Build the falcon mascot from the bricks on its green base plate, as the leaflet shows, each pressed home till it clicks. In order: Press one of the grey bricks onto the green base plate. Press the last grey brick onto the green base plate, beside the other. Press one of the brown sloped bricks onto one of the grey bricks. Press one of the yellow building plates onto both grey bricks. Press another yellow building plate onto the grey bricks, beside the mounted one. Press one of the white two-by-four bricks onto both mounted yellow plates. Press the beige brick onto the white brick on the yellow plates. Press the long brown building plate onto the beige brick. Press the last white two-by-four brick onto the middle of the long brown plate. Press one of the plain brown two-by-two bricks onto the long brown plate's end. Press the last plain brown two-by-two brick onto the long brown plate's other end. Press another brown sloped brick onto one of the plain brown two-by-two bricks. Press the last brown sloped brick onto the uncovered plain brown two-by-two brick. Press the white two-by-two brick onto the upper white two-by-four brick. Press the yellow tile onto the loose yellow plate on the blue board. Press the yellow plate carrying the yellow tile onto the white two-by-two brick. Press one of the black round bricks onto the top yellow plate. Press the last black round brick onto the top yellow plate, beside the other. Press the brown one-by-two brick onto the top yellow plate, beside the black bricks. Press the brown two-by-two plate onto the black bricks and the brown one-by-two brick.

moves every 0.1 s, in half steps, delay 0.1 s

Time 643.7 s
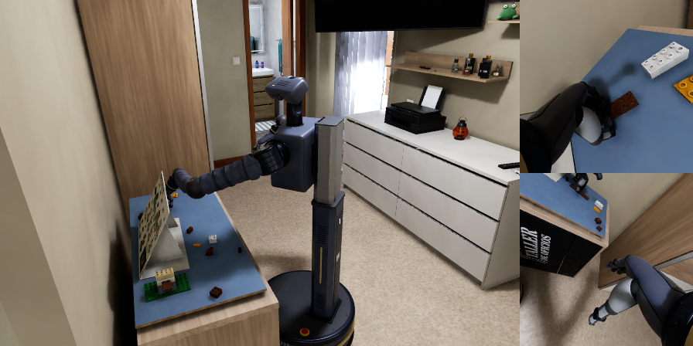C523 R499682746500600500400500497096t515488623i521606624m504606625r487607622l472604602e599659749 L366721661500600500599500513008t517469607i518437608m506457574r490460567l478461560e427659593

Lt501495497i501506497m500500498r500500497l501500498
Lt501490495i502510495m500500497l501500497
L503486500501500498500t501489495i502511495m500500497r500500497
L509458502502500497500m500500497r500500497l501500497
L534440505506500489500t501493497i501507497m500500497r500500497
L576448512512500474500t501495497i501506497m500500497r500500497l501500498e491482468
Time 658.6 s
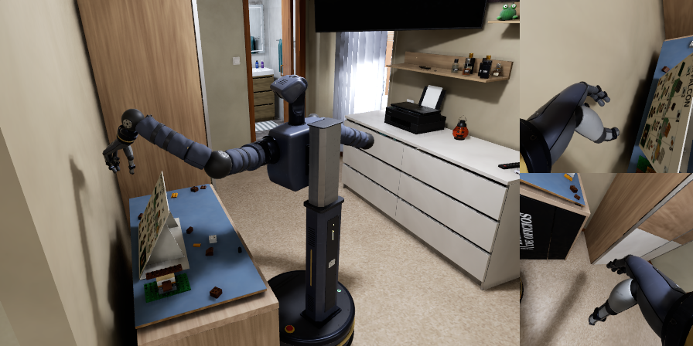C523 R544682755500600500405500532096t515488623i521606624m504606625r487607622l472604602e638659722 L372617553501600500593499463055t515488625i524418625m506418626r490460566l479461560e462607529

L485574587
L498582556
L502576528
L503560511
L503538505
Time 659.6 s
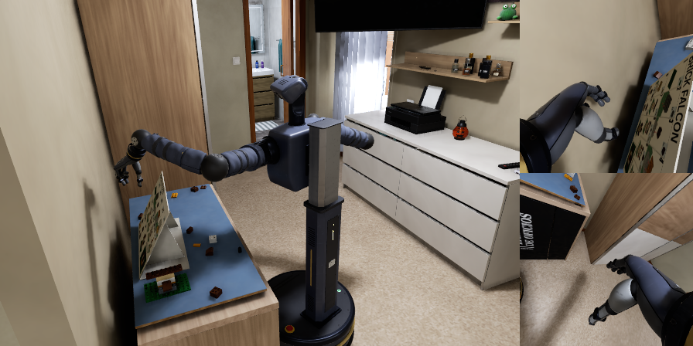C523 R544682755500600500405500532096t515488623i521606624m504606625r487607622l472604602e638659723 L369641574500600500593500463055t515488625i524418625m506418626r490460566l479461560e460610529

B495500483
B490500466
L502498501 B485501450
R504498499 L504498501 B482501439
R504500499 L502498502 B480501434
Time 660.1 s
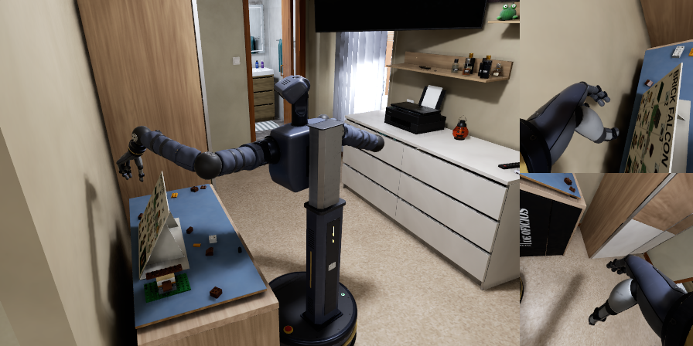C523 R561682750500600500409500542096t515488623i521606624m504606625r487607622l472604602e649659711 L366641591500600500588500452055t515488625i524418625m506418626r490460566l479461560e454610534

B480501435
R500500500 B482501439
B485501450
B489500465
L500502500 B495500483
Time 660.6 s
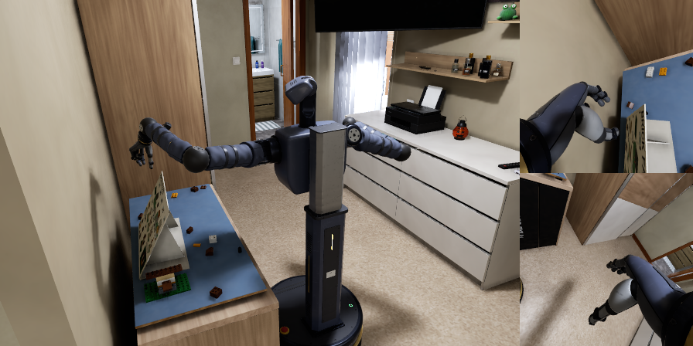C523 R594682736499600500421499561096t515488623i521606624m504606625r487607622l472604602e671659677 L369641623500600500576500434055t515488625i524418625m506418626r490460566l479461560e441610549

R496500500 L498502498
R494500502 L498502498
hold
hold
hold
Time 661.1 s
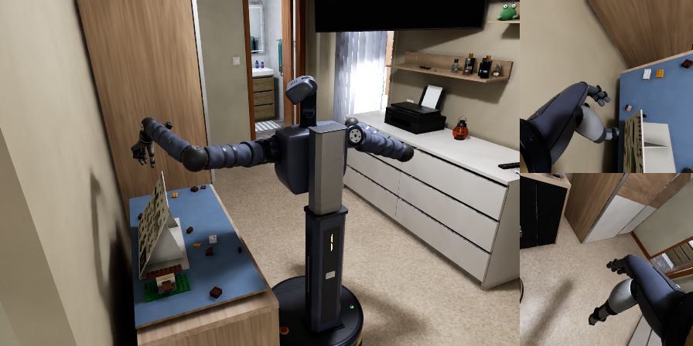C523 R595682735500600500422500562096t515488623i521606624m504606625r487607622l472604602e673659673 L369641625500600500574500433055t515488625i524418625m506418626r490460566l479461560e439610551

hold
hold
L476496528500496500500
L452492559500490500500
L438502596498482500500
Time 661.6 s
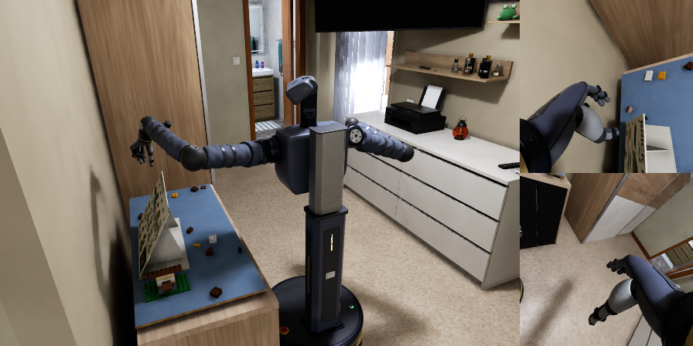C523 R596682735499600500422499562096t515488623i521606624m504606625r487607622l472604602e673659673 L366640628500600500576500435055t515488625i524418625m506418626r490460566l479461560e437610553

L438512622498478500500
L448526632500474500500
L462534627500470502500
L474548626500466502500e449610647
L482560629500464502500
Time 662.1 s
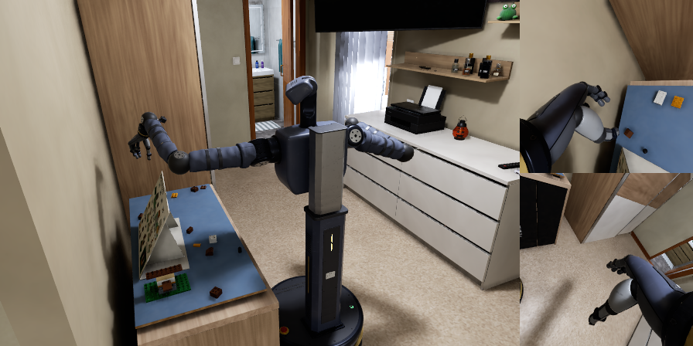C523 R595682735500600500422500562096t515488623i521606624m504606625r487607622l472604602e673659673 L352646660501600500589499454055t515488625i524418625m506418626r490460566l479461560e416626584

L494574625500464504500
L503594612498464502500
L510612590498464502500
L512626571500466502500
L513634549500470504500
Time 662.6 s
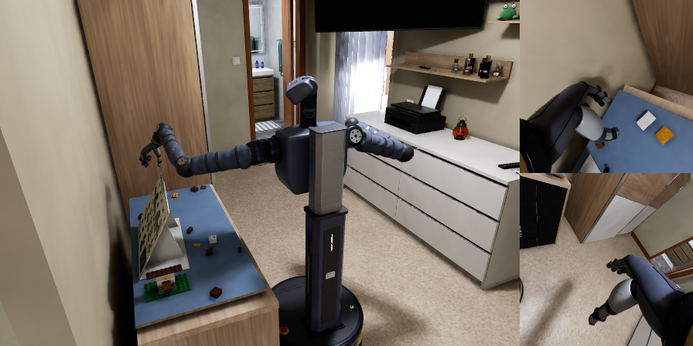C523 R595682735500600500422500562096t515488623i521606624m504606625r487607622l472604602e673659673 L352671689501600500599499486055t515488625i524418625m506418626r490460566l479461560e414644616

L512634533500474502500
L509620517500478502500
L507604510500484500500
L502580504500490500500
L502560502e508514507
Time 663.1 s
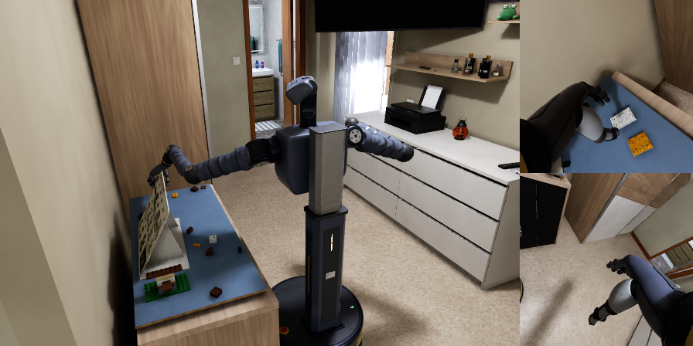C523 R595682735500600500422500562096t515488623i521606624m504606625r487607622l472604602e673659673 L354703696501600500600499506055t515488625i524418625m506418626r490460566l479461560e419657626

L500534498500498502500
hold
L500500500
hold
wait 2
L500512502t500496500i500505500m500505500
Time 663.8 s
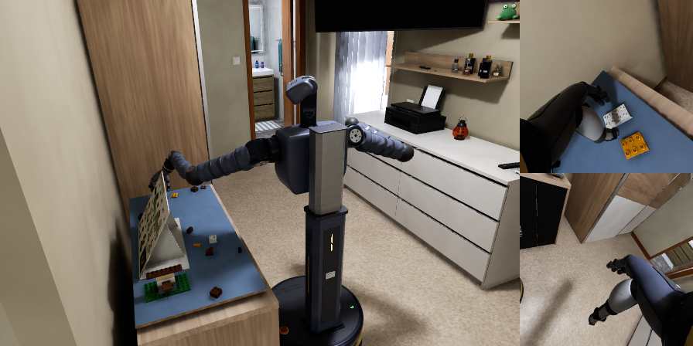C523 R595682735500600500422500562096t515488623i521606624m504606625r487607622l472604602e673659673 L354709696500600500600500508055t515488625i524418625m506418626r490460566l479461560e420659627

L500526504
L500530502t500496500i500505500m500505500
L498526500t500496500i500505500m501505500
L500518500t500496500i500505500m501505500
L502510500t500496500i500505500m500505500
